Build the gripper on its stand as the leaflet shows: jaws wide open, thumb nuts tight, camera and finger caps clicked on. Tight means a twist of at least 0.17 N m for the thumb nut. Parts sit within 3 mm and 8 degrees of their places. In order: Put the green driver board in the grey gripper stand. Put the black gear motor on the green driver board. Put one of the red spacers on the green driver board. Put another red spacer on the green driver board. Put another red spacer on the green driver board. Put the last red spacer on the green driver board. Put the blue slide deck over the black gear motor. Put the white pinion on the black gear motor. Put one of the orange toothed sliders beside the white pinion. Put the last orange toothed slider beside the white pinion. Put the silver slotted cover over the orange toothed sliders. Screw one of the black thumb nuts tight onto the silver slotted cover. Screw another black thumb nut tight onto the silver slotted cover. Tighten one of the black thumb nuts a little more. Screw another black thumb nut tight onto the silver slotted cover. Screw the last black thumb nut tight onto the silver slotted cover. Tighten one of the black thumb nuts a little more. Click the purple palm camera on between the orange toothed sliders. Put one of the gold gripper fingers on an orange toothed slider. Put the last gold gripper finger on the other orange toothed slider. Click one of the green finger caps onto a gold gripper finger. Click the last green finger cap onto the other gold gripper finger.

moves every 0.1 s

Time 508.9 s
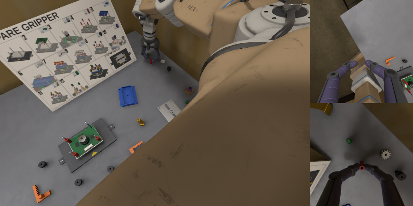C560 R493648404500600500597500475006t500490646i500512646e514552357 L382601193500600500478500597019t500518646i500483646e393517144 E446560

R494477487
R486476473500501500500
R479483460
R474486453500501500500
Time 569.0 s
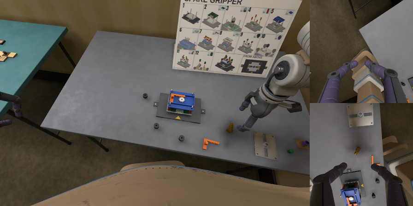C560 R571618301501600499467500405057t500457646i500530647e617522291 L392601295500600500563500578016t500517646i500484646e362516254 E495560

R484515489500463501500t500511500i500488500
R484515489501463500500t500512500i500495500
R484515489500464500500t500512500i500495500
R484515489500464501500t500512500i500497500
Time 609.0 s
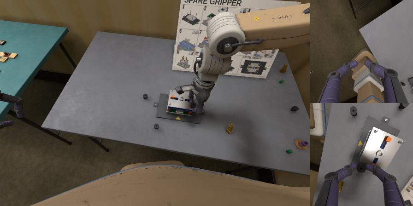C560 R536629321500600500486500599021t500481646i500518646e583537311 L392602295500600500563500578016t500517646i500484646e362517254 E495560

R500499499500479500500e496494501
R501499498500455500500i500501500
R501498499500444500500t500498500
R501499499500441501500i500501501
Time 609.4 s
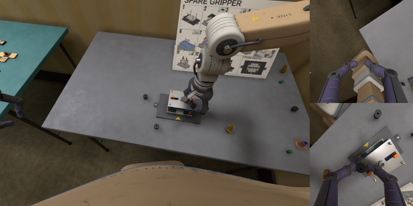C560 R536629321500600500431500572025t500478646i500520646e582535311 L392602294500600500563500578016t500517646i500484646e362517254 E495560

R501499499500440501500e497490502
R501499499500439500500
R501498499500440500500
R501498499500440500500
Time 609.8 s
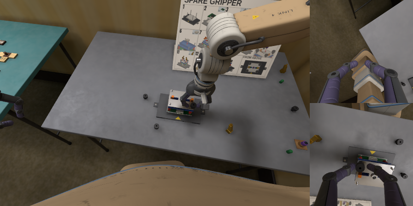C560 R536629321500600500400500495027t500478646i500521647e581531311 L392602294500600500563500578016t500517646i500484646e362517254 E495560

R501499499500439500500e492490500
R501499499500439500500
R501498499500441500500
R501498499500440500500e492489500
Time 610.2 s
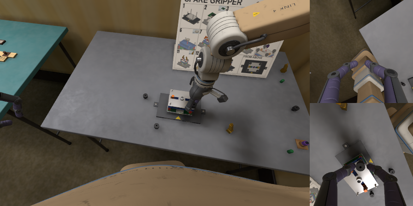C561 R536628321500600500439500421027t500478646i500521647e579526311 L392601294500600500563500578016t500517646i500484646e362517254 E495560

R501499499500440500500
R501499500500440500500
R501500499500441500500e497498500
R501499499500440500500
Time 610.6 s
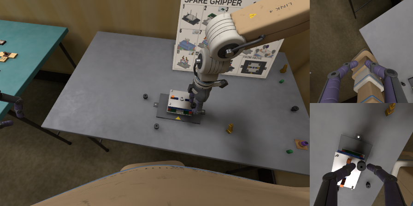C560 R536629321501600500520500402027t500478646i500521647e576523311 L392602294500600500563500578016t500517646i500484646e363517254 E495560

R501498499500441500500e501501500
R501498499500439501500
R502499498500439501500e501502500
R501499499500440500500e501501501
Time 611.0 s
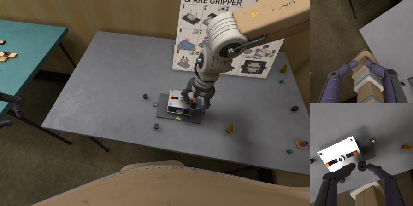C560 R536628321500600500587500451027t500478646i500521647e577523311 L392602294500600500563500578016t500517646i500484646e362517254 E495560

R501500499500440500500e501504501
R501499499500440500500
R501499499500439500500e500500500
R500498499500440501500e501502500
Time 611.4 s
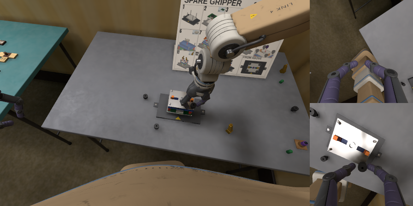C560 R536629321500600500594500534027t500478646i500521647e577523311 L392602294500600500563500578016t500517646i500484646e363517254 E495560

R501499499500441501500
R501499499500441500500t500505500i500495500
R501499499500440500500i500499500
R501499499500445500500t500505500
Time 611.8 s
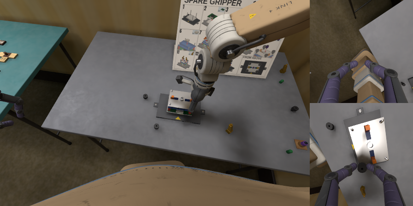C560 R536629321500600500537500593022t500482646i500520647e575521311 L392602294500600500563500578016t500517646i500484646e363517254 E495560

R501499499500465500500t500505500
R501499499t500505500
R502499499500498501500t500503499i500494498
R502499500t500507497i500487496
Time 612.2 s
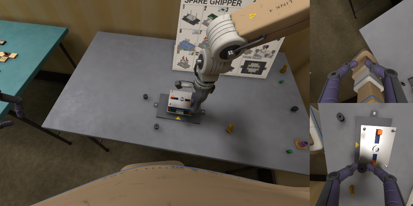C560 R536629321499600500516500599019t500484646i500519646e575520311 L392602295500600500563500578016t500517646i500484646e363517254 E495560

Rt500512494i500481492
Rt500515493i500478491
R501498499500504500500t500517492i500477490
R502498499500524499500
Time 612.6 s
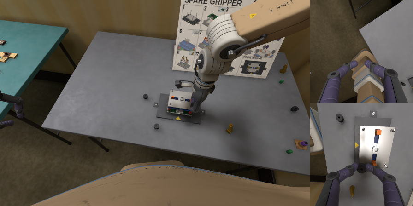C561 R536629321499600500520501598015t500485646i500517646e575520311 L392602294500600500563500578016t500517646i500484646e363517254 E495560

R502498500500546499500
R503498499501558500500
R503498499501559500500e507509501
R502498498500560500500
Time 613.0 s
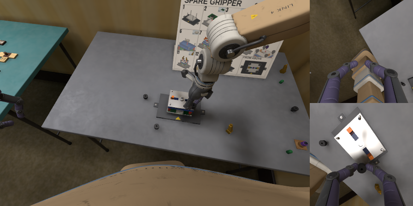C561 R536629321500600500584500554016t500485646i500517646e577524311 L392603294500600500563500578016t500517646i500484646e363517254 E495560

R502498498500561500500
R501498497500561500500
R501498496500560500500e501508500
R500498496499561500500
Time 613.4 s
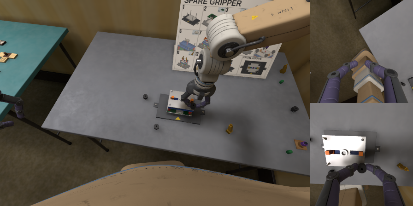C561 R536629321500600501596500471016t500485645i500517646e579528311 L392602294500600500563500578016t500517646i500484646e362517253 E495560

R500498496499560500500
R499498496500559500500
R498498496500560501500
R498498496500560501500
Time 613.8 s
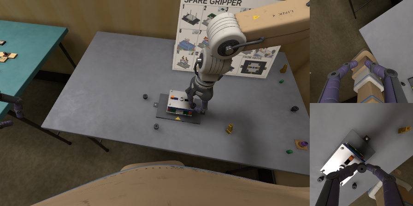C561 R537629321500600500541500409016t500485646i500518646e581532311 L392602294500600500563500578016t500517646i500484646e362517253 E495560

R498498497500561501500e501509501
R497498497500559500500
R496498498500559501500
R496498499500559501500e497501501
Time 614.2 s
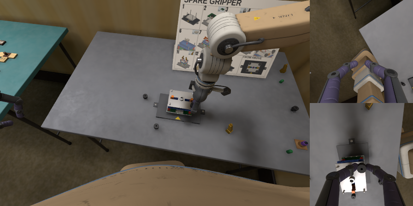C561 R537629321501600500459500409016t500485646i500517646e583536311 L392602294500600500563500578016t500517646i500484646e362517254 E495560

R496498499500561501500e496497501
R496497500500560501500e497498501
R496497500501560501500e499499500
R497498501501560501500e500503500
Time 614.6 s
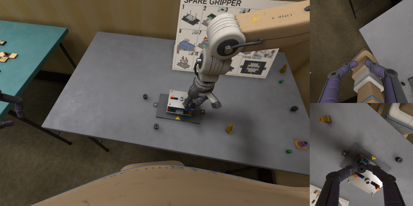C560 R537629321501600500404500470016t500485646i500517646e582535311 L392602295500600500563500578016t500517646i500484646e362517254 E495560

R497498501501560501500e498501501
R498497502501561501500e498499501
R498497502500561500500
R499498502500560500500e497499501
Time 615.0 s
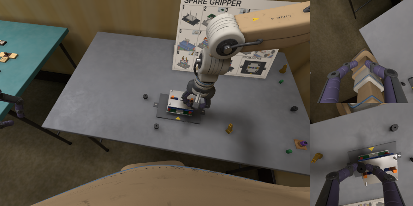C560 R536629321500600499415501553016t500484646i500516646e583536311 L392602295500600500563500578016t500517646i500484646e362517254 E495560

R500498502501561500500t500512495i500483493
R501497502501560500500t500504498i500494498e501503500
R501498501501557500500t500499500i500501500
R501498500501537500500t500498500i500504500
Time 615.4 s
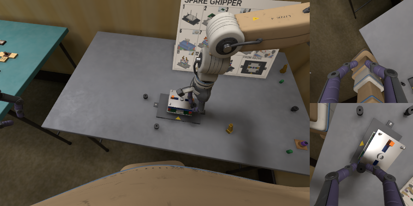C560 R536629321500600500479501598019t500482646i500518646e583537311 L392602295500600500563500578016t500517646i500484646e363517254 E495560

R502498499501510500500t500498500i500504500
R501498499500480501500i500503500
R501499499500457501500i500501500
R501499499500446500500e495489501
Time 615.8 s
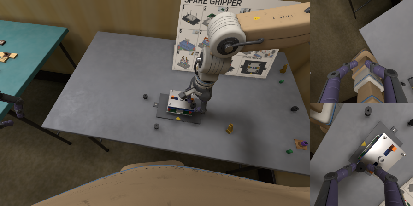C560 R536629321500600500447500585024t500480646i500521646e583537311 L392602294500600500563500578016t500517646i500484646e362517254 E495560

R501499499500442500500
R501498499500441500500
R501499499500442500500
R500499500500443500500t500500499
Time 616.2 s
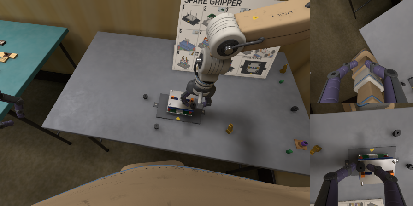C560 R536629321500600500402500518025t500479646i500521646e582533311 L392602295500600500563500578016t500517646i500484646e362517254 E495560

R501499500500442500500e494488501
R501498499500442500500
R501498499500443500500
R501499499500443500500
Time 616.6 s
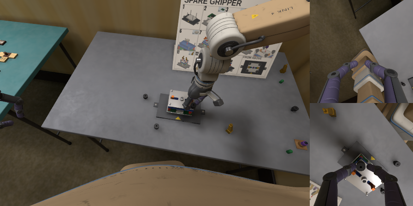C560 R536629321500600500421500439025t500479645i500521646e580528311 L392602294500600500563500578016t500517646i500484646e362517254 E495560

R501499499500443500500t500499500
R501499498500443500500e494490500
R501498498500442500500t500499501i500501501
R501499499500442500500t500499501
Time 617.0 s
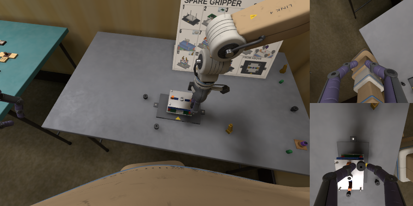C560 R536629321501600500490500400027t500478646i500521647e577525311 L392602294500600500563500578016t500517646i500484646e362517254 E495560

R501499500500442500500i500501500e498498500
R501499499500442500500
R501499499500443500500e499500500
R501498499500442500500
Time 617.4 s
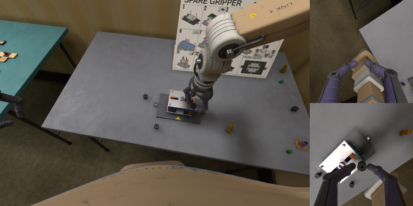C560 R536629321500600500567500426028t500478646i500522646e576523311 L392602294500600500563500578016t500517646i500484646e362517254 E495560

R501499499500442500500e500501500
R501499499500443500500e500501500
R501499499500443500500t500506500i500496500e500501500
R501498499500443500500e500499500
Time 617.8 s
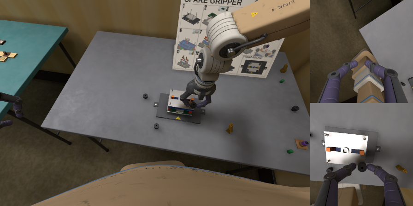C561 R536628321500600500600500499023t500481646i500520646e576522311 L392601294500600500563500578016t500517646i500484646e362517254 E495560

R501499499500446500500t500506499i500496500e503505501
R501499499500466500500t500506500i500501500
Rt500503499i500495499
Rt500509496i500485494
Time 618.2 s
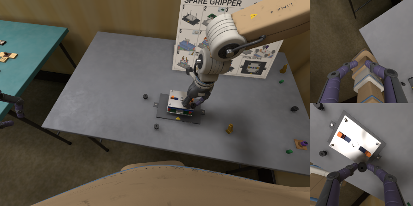C560 R536629321500600500592500538019t500484646i500520647e577524311 L392602294500600499563500578016t500517646i500484646e363517254 E495560

Rt500515493i500475490
Rt500514494i500477491
Rt500514494
R501499498500504500500t500515494i500478491
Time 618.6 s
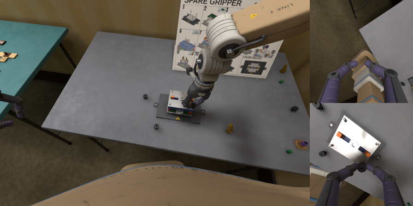C561 R536629321500600500593499538017t500485646i500518646e577524311 L392602294500600500563500578016t500517646i500484646e362517254 E495560

R501499498500523501500t500515493
R502499499500543501500i500477490
R502499499500554500500
R502499498500557500500t500516493i500475489
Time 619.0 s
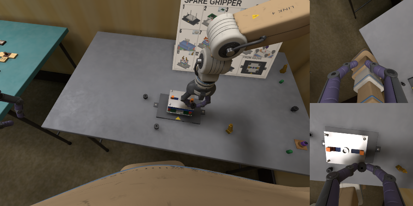C561 R536629321500600500598500478016t500485646i500518646e579527311 L392602294500600500563500578016t500517646i500484646e362517254 E495560

R501499498500558500500
R501499498500557500500e503508501
R501499498500558500500i500476489
R500499498500558500500
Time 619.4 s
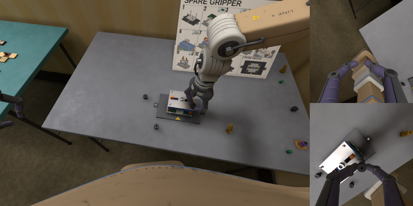C561 R537629321500600500550500413016t500485646i500517646e581531311 L392603294500600500563500578016t500517646i500484646e362517254 E495560

R500499498500558500500
R500499498500557501500e503508500
R500498498500557501500
R499498498500556500500
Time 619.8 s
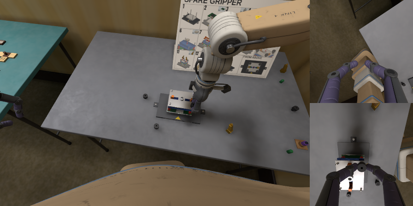C561 R537628321500600500471500404016t500485646i500517646e583534311 L392602294500600500563500578016t500517646i500484646e362517254 E495560

R499499498500557500500e497503501
R499499498500557500500e498499500
R499498499500557501500
R499498499500557501500e500501500
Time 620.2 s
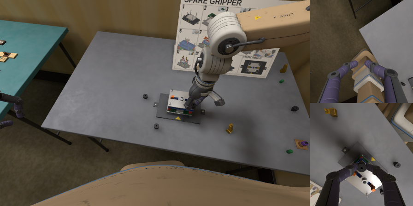C561 R537629321500600500410500456016t500485646i500517646e583535311 L392602294500600500563500578016t500517646i500484646e362517254 E495560

R499498499500558500500e498498500
R499498500500556500500
R499499500501557500500e499500500
R499498500501557500500e499499500
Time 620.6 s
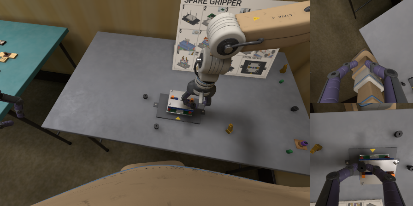C560 R537629321501600500406501535016t500485646i500517646e583535311 L392602295500600500563500578016t500517646i500484646e362517254 E495560

R500498500501558501500
R500498500500558501500t500513495i500482493e499499501
R500498500500558500500t500505498i500494498
R500498500500555500500t500499500i500501500e499500500
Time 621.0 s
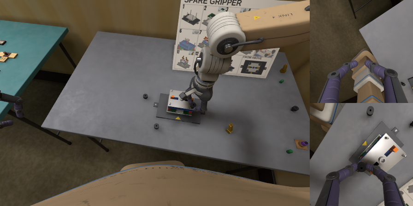C560 R536629321501600499461501592018t500484646i500518646e583535311 L392602295500600500563500578016t500517646i500484646e362517254 E495560

R501499500501534500500t500497500i500503500
R501499500501510501500t500497500i500504500
R501499499500479500500i500503500
R501499499500456500500i500501500
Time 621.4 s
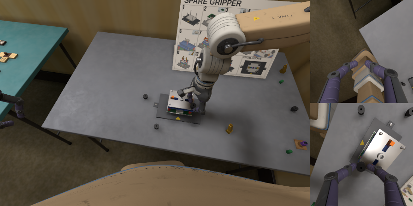C560 R536629321500600500462500592025t500480646i500521646e583536311 L392602295500600499563500578016t500517646i500484646e362517254 E495560

R501499499500445500500i500499500
R501499499500441500500e495491501
R501498499500442500500
R501498498500442500500t500498500i500501500
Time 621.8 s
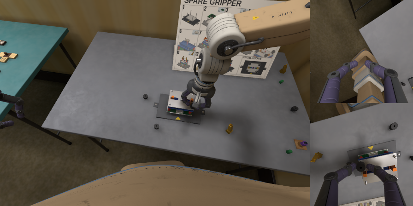C560 R536629321500600500406500534024t500480646i500520646e582533311 L392602295500600500563500578016t500517646i500484646e362517254 E495560

R501499499500442500500i500501500e496490501
R501499499500442500500
R501499499500442500500
R501498499500442500500e494490500
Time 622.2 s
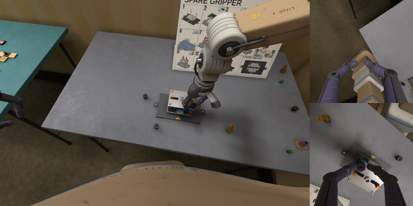C560 R536629321500600500412500453027t500478646i500521646e580529311 L392602294500600500563500578016t500517646i500484646e362517254 E495560

R501499499500443500500
R501499499500442500500
R501499499499441500500e492490500
R501498499500443500500
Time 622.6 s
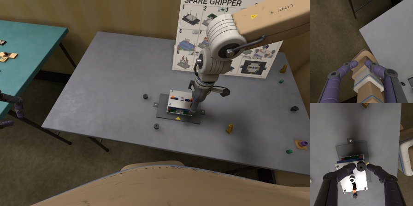C561 R536629321500600500475500403027t500478646i500521646e578525311 L392602295500600500563500578016t500517646i500484646e362517254 E495560

R501498499500441500500e498497500
R501499498500441500500
R501499499500443500500e500502500
R501499500500442500500
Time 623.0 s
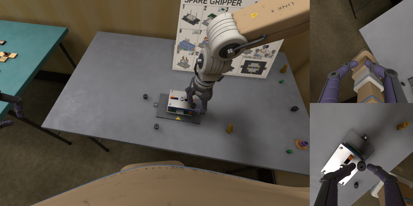C560 R536628321500600500554500416027t500478646i500521646e577523311 L392602294500600500563500578016t500517646i500484646e362516254 E495560

R501499499500443500500e501502500
R501498499500441501500
R501499498500443500500e502503501
R501499499500442500500
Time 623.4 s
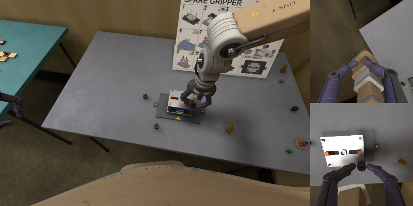C560 R536629321500600500599500484027t500478646i500521646e577524311 L392602295500600500563500578016t500517646i500484646e362517254 E495560

R501500499500441500500e498499500
R501500499500442500500e499501500
R501498499500441500500
R501498499500441500500t500506500i500496501
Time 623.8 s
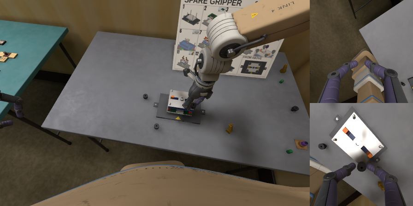C560 R536629321500600500578500562026t500478646i500521646e577523311 L392602295500600500563500578016t500517646i500484646e362517254 E495560

R501499499500442500500
R501499499500446501500t500506499i500495500
R501499499500466501500t500503500i500494500
R502499499t500507497i500490496
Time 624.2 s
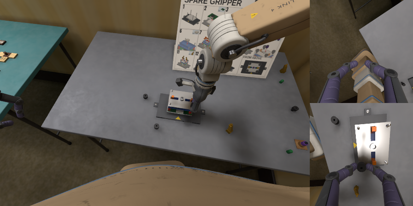C560 R536629321500600500527500596019t500483647i500518648e575520311 L392602294500600500563500578016t500517646i500484646e363517254 E495560

Rt500513495i500481492
Rt500519491i500474487
hold
hold
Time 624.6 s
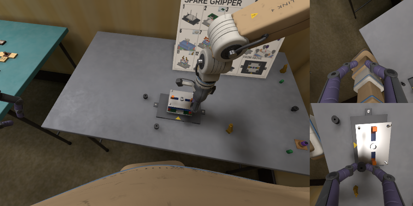C561 R537629321500600500528500596016t500484646i500516646e575520311 L392602294500600500563500578016t500517646i500484646e363517254 E495560

R501498499500523500500t500518492i500475488
R501498499500546500500
R501498499500556500500
R501498499500558500500
